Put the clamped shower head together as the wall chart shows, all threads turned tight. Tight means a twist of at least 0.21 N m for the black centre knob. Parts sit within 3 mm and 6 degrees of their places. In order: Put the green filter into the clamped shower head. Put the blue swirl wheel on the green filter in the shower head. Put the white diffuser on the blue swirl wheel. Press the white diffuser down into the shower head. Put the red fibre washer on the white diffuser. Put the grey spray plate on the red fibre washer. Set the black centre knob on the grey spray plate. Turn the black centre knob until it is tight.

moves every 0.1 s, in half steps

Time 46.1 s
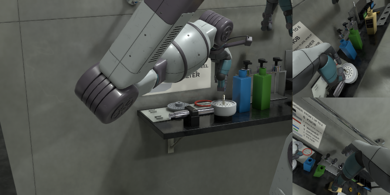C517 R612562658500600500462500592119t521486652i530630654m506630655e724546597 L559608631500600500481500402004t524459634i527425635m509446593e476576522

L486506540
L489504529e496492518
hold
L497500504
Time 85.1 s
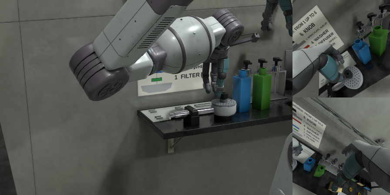C517 R611562658500600500462500592119t521486652i530630654m506630655e724546597 L554608635500600500527500404038t516474653i534416654m509416654e472567537

L547500522t505489498
L564500503t507494499e539516533
L560502480t508500501
L539502462t506506502
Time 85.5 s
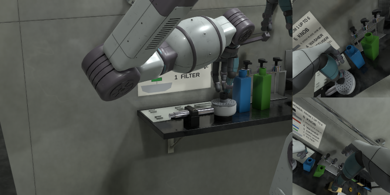C517 R612563658500600500462500592119t521486652i530630654m506630655e724546597 L564609636500600500527500404025t521461651i534416654m509416654e478569542

L503500457t501506502
L471498464t499506501
L451500482
L447500507t498503500e462478480
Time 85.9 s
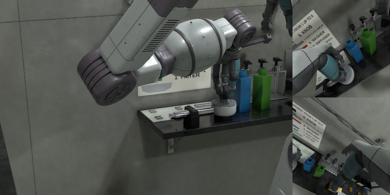C517 R612562658500600500462500592119t521486652i530630654m506630655e724546597 L561608629500600501527501404034t525470653i534416654m509416654e475570536

L454502528t495499500e471478498
L466502542t495493499e486482512
L490502544t498487499
L520500537t503486498
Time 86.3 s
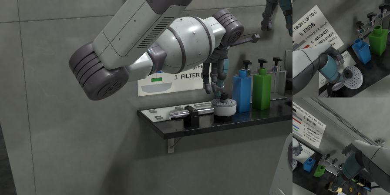C517 R611562658500600500462500592119t521486652i530630654m506630655e724546598 L554609635500600500527500404038t516474653i534416654m509416654e471566537

L547500522t505489499
L565500505t507494499
L559500483t508501501
L539502462t506506502e514514497
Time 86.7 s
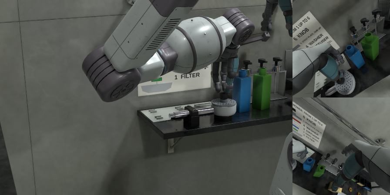C517 R612563658500600500462500592119t521486652i530630654m506630655e724546597 L564609636500600500527500404026t521461652i534416654m509416654e479570542

L501500456t501506501
L472500463t499506501
L452502483
L448500506t498502500
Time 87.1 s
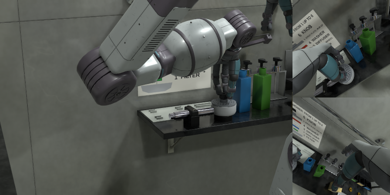C517 R611562658500600500462500592119t521486652i530630654m506630655e724546597 L561609629500600501527501404034t525470653i534416654m509416654e475570536

L454500528t496499500
L466502542t495493499e484482513
L489502545t498488499
L520502539t503486498
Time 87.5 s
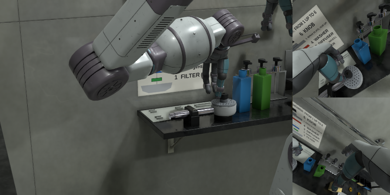C517 R611562658500600500462500592119t521486652i530630654m506630655e724546598 L554609635500600500527500404039t516475653i534416654m509416654e471566537

L546500525t505488499
L565498505t508494499
L560500480t508500501
L539502460t506505501e516512496
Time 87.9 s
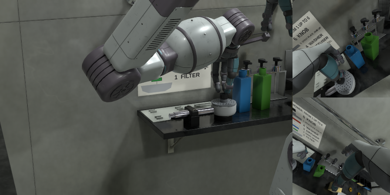C517 R612563658500600500462500592119t521486652i530630654m506630655e724547598 L563609637500600500527500404025t520461652i534416654m509416654e479570542

L501500456t501506501
L470498466t498506501
L452504483
L448500506
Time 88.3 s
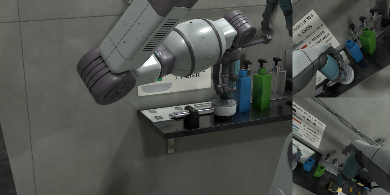C517 R611563658500600500462500592119t521486652i530630654m506630655e724546597 L561609629500600501527501404035t525470653i534416654m509416654e475569536

L453500526t496499500
L466500542t496493499e484482513
L491502546t498489498
L520500539t503487498
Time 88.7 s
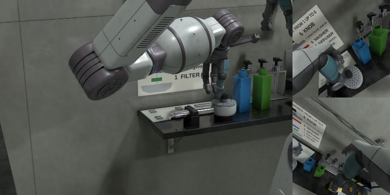C517 R611562658500600500462500592119t521486652i530630654m506630655e724546597 L554609634500600500527500404041t517477654i534416654m509416654e471566537

L546500525t506489499
L563498506t507494500
L561500482t508500501
L539502460t506505502e514514497
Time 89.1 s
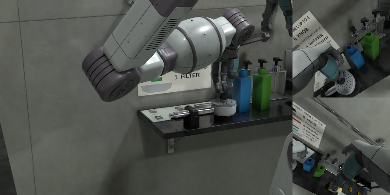C517 R612563658500600500462500592119t521486652i530630654m506630655e724546598 L564609636500600500527500404026t521462652i534416654m509416654e479570542

L502500455t501506501
L471498464t499505501
L450502484t498504500
L448500506t498502500
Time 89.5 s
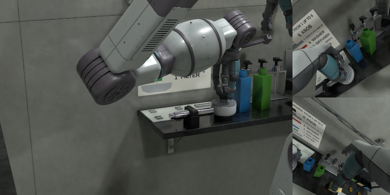C517 R611562658500600500462500592119t521486652i530630654m506630655e724546598 L561609629500600501527501404034t525470654i534416654m509416654e474569536

L454500528
L466500542t495493499e486482512
L489502545t496487498
L516500541t499481498
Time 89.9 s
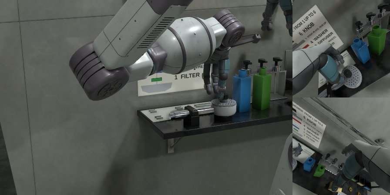C517 R611562658500600500462500592119t521486652i530630654m506630655e724546598 L555609634500600500527500404045t515481654i534416654m509416654e471566537

L543500529t505480498
L561498512t511479498
L563500490t516485499e537518521
L551498469t521486500e522516502
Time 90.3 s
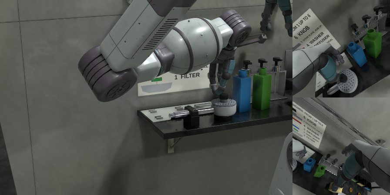C517 R611563658501600500462500592119t521486652i530630654m506630655e724546598 L561610636499600500526500403028t496464648i534416654m509416654e477569541

L529496454t528492502m500499500e504510482
L507498443t530502505e487508464
L499498453t531514508
L508498468t529524510
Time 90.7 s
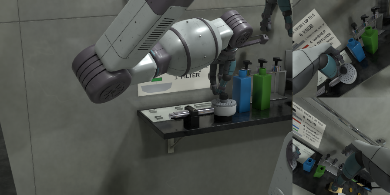C517 R611563659500600500462500592119t521486652i530630654m506630655e724546597 L559608629499600501526502404005t511441644i534416654m509415654e473568536

Lt527529509
Lt528530507
Lt519522503
Lt492505501
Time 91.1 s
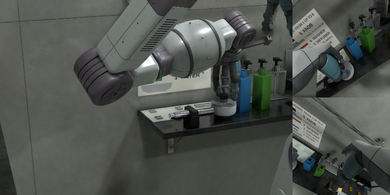C517 R612563658500600500462500592119t521486652i530630654m506630655e724547597 L562609626500600500527501404035t538470653i534416654m509415654e474569535

Lt485497500
L496498497
L496498500t491495499
hold
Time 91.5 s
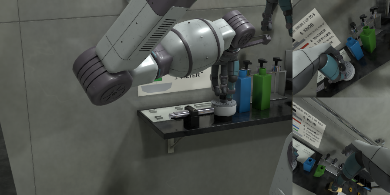C517 R611562658500600500462500592119t521486652i530630654m506630655e724546597 L561609626500600501527501404035t525470653i534416654m509415654e473569535

Lt497498500
hold
Lt499500500
hold
hold
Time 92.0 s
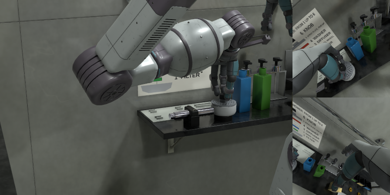C517 R611563658500600500462500592119t521486652i530630654m506630655e724546597 L561609627500600501527501404033t522469653i534416654m509415654e473569535

L500502500
Lt500496500i500503500m500504500
L498502501t500493500i500507500m500507500
Lt500490500i500510500m500510500
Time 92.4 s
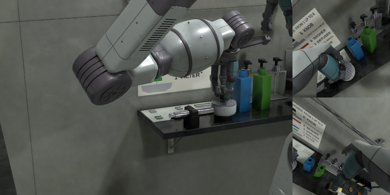C517 R612563658500600500462500592119t521486652i530630654m506630655e724546597 L560609627500600501527501404025t522464653i534420655m509419654e473569535

Lt500499500i499500500m500501500
Lt501488496i499505498m499504498
Lt503474491i498511496m499509495
Lt504464486i498517494m499515493
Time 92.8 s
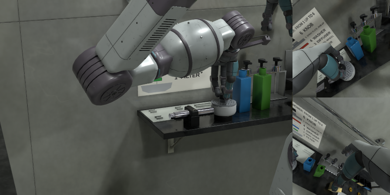C517 R612563658500600500462500592119t521486652i530630654m506630655e724546597 L561609626500600500527500404018t521461652i534422654m509423653e473569535

L501500502500502500500i497517494
L499500503500530500500t505466486i497518494m499514494
L499500503500570500500e430438493
L498500501500598500500
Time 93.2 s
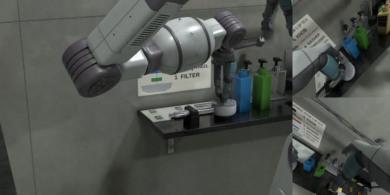C517 R612562658500600500462500592119t521486652i530630654m506630655e724546598 L560609626499600501497500400017t522460652i534422654m508424653e467564534

L498500501499606498500t504466486i497518494
L498500501499602498500e428396522
L500500500499594498500
L500500500499586498500
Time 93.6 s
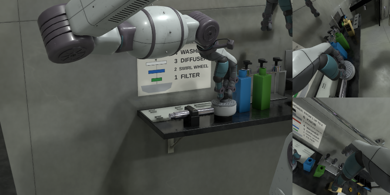C517 R611563658500600500462500592119t521486652i530630654m506630655e724546598 L560609627498600501435500424017t522459652i534421654m508424653e453544538

L500500500496580497500
L500500500496578497500
L500500500497576499500
L501500497497576499500
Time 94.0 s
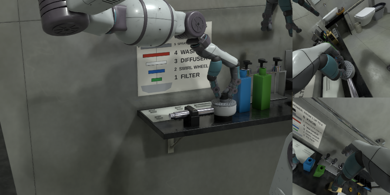C517 R612563658500600500462500592119t521486652i530630654m506630655e724546598 L560609627500600501405500468017t521459652i534421654m508424653e450530549

L501500497498576501500
L501500497498558501500
L501500497498530501500
hold
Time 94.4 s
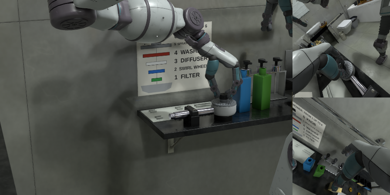C517 R612563658500600500462500592119t521486652i530630654m506630655e724546598 L560609628500600501400500501016t521459652i534421654m508424653e454528557

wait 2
Lt502476492i498514496m500510496
Lt501493498i499504499m500503499
Lt500501500i500499500m500499500
L500500496
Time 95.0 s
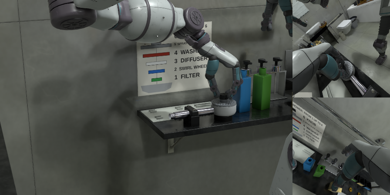C517 R612563658500600500462500592119t521486652i530630654m506630655e724546597 L560609627500600501400500501019t521461653i534421655m507423653e454528557

Li500499500m500499500
Lt500500499i500499500m500499500
L501500497500500500500t500502500i500497500m500497500
Lt501507500i500494500m501493500
Lt501508501i500495500m502491501
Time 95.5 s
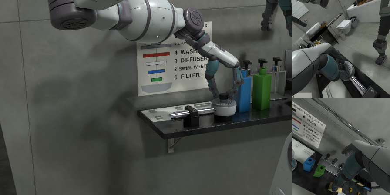C517 R612563658500600500462500592119t521486652i530630654m506630655e724546597 L560609627500600501400500501026t521464652i534417655m507419653e454528557

Lt501506501i500498500m502494501
L498500501500492500500t500502501i500501500m501499501
L498500501500466500500
L499500498500438500500t500499500e482530443
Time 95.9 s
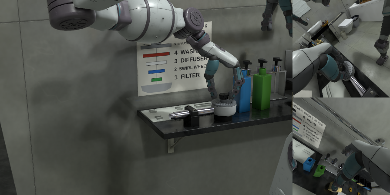C517 R612563658500600500462500592119t521486652i530630654m506630655e724546597 L560609627500600500400500492035t522470653i534415655m509414654e453528556

L503500496500422500500e491566418
L502502495502420499500e500576418
L502498499503422501500
L500500500503420501500
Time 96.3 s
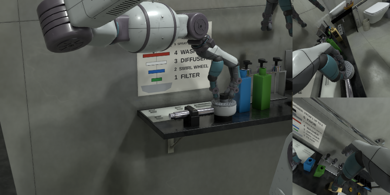C517 R611562658500600500462500592119t521486652i530630654m506630655e724546597 L560609626500600499418499442034t522469653i534416655m509415654e452540541

L503500501503414501500
L503500501503408501500
L503498501503402501500
L503500501503396501500
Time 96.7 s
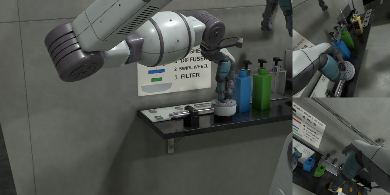C517 R611563658500600500462500592119t521486652i530630654m506630655e724546597 L560609627500600499467499406034t522469653i534416655m509415654e459557532

L503500501503392501500
L503498501504406503500t500499500i500501500m500501500e595584507
L503498501502444503500t500495500i500504500m500504500
Lt500492500i500508500m500508500
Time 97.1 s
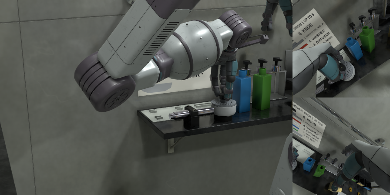C517 R612563658500600500462500592119t521486652i530630654m506630655e724546598 L561609626501600500526500403031t522468653i534417655m509416654e476573531

Lt499489500i500510500m500510500
Lt500496500i500505500m500505500
Lt500499500i500501500m500501500
L500502500t501488496i499506497m500505497
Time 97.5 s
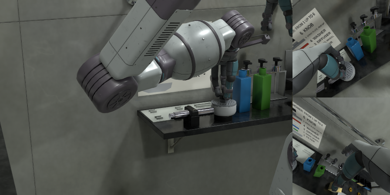C517 R611563658500600500462500592119t521486652i530630654m506630655e724546597 L561609627500600500527500404021t522463654i534422655m509422655e476573531

Lt502475492i498513496m499511495
L500502500500502500500t503465485i497518493m499516492
L500500500500534500500t504464485i497519494m499516493
L498500501500574500500t504463485i497519493m499517493
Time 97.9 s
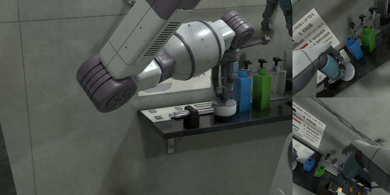C517 R612563658500600500462500592119t521486652i530630654m506630655e724546598 L561609627500600500520500402017t522461653i534423654m509424654e474571531

L497500499500600500500m499517492e401408498
L497500499500606500500t503465485
L497502499499602498500t502467487i496518494m499515493
L499502498498596497500t501469488i496517494m499514494
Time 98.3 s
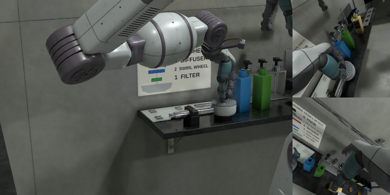C517 R611563658500600500462500592119t521486652i530630654m506630655e724546598 L560609627498600501452500412016t525460653i535423655m509424654e457553533

L499500498496588497500t499470488
L499500498497584499500t497471489m500512495
L501502497497582499500t495473490
L503502496497582499500
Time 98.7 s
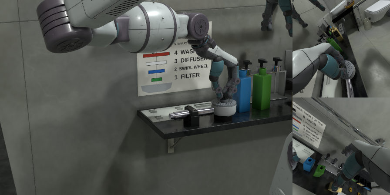C517 R611563658500600500462500592119t521486652i530630654m506630655e724547598 L560609628499600501412500453015t529459653i534421655m508426653e451538544

L502500495497584499500t492474490m500510496
L502500492497578499500m501507496
L502500492497550499500t491475490i497521493
L501500490497522499500
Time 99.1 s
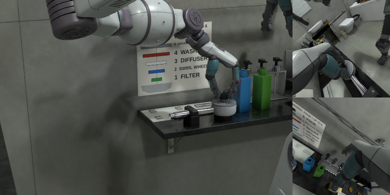C517 R612563659500600500462500592119t521486652i530630654m506630655e724547598 L560609628500600501400500498014t529459653i534420655m508429653e454534554

Lt489475490m501505498
hold
Lt492476491i497521493
Lt494488497i499510498m500502499
Lt500500499i499500500m500500499
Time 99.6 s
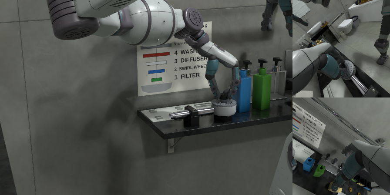C517 R612563659500600500462500592119t521486652i530630654m506630655e724546598 L560609628501600501400501499015t529459653i534419656m508429653e455534554

Lt500501500i500499500m500499500
hold
Lt499501500i500500499m501499500
L503500489t499501500i500499500m501498500
Lt498505500i500496499m501493500
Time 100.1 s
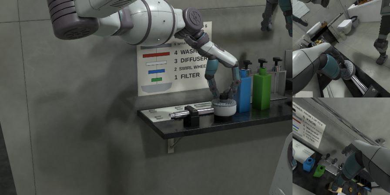C517 R612563659500600500462500592119t521486652i530630654m506630655e724546598 L560609628500600501400500500019t530461653i534416655m507427653e455534555

Lt494509500i499494499m501486500
Lt493508500i499497499m502486500
Lt494505500i500501500m502488501
Lt497501500m501498501
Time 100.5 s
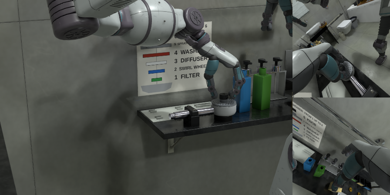C517 R611562658500600500462500592119t521486652i530630654m506630655e724546598 L560609627500600501400500500037t523469653i534413655m509412653e455534554

Lt498502500i501500500m500500501
L500492500t499503501i500498500
L499482498t499501500i499499500m499501500e496484505
L499470498500498500500t500504500i499496500m500497500
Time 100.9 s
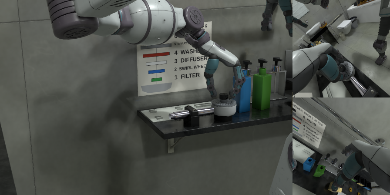C517 R612563658500600500462500592119t521486652i530630654m506630655e724546598 L560607627500600500400500500040t522472653i534413655m509412654e454533555

L498464497498494501500t500506500i500494500m500494500
L499466487495488498500t500510500i500490500m500491500
L497468479491478496500i500492500m500492500
L496470472487470493500
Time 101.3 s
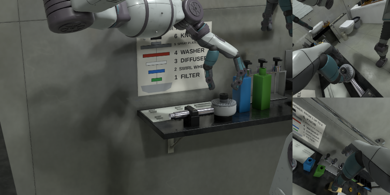C517 R612563658500600500462500592119t521486652i530630654m506630655e724546597 L560600625501600497400501492056t521480653i534404655m509404654e451529552

L494468469484468493500
L495468466484468493500t500501500
L495470466485466494500
L496470468485466494500
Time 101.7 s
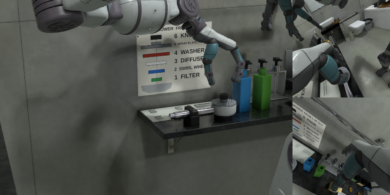C517 R611563658500600500462500592119t521486652i530630654m506630655e724546597 L559595619507599489404503472060t521482653i534402655m509402654e446528545

L496468468485466494500e475482459
L494468469485466494500e475482459
L495470466486466492500e477484458
L496474468487470493500e479490459
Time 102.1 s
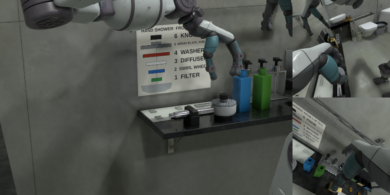C517 R612563658500600500462500592119t521486652i530630654m506630655e724546597 L558587611515597481415503447060t521482653i534402655m509402654e441524536

L494476473488472495500
L496478480491478496500
L496484481491482496500
L499486487494486497500
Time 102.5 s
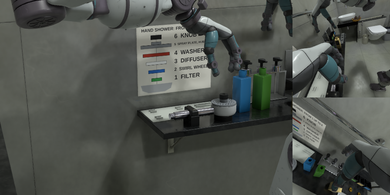C517 R612563658500600500462500592119t521486652i530630654m506630655e724546597 L558583607521595477424501435060t521482653i534402655m509402654e438523530

L498490492496490497500
L500496496497494499500
hold
hold
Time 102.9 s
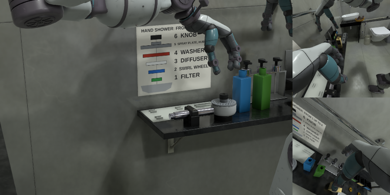C517 R612563658500600500462500592119t521486652i530630654m506630655e724546597 L557582605524594476429500430060t521482653i534402655m509402654e438522528

L500500500
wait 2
L503500498
hold
L503502498
hold
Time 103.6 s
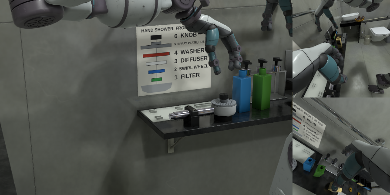C517 R612563658500600500462500592119t521486652i530630654m506630655e724546598 L558582605523594476429500430060t521482653i534402655m509402654e438523528

hold
hold
hold
hold
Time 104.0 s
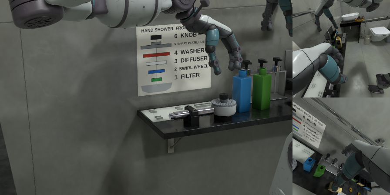C517 R612563658500600500462500592119t521486652i530630654m506630655e724546598 L558582604523594476429500430060t521482653i534402655m509402654e438523528

hold
hold
hold
hold
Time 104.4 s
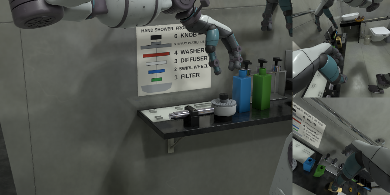C517 R612563658500600500462500592119t521486652i530630654m506630655e724546597 L558582604523594476429500430060t521482653i534402655m509402654e438523528

done
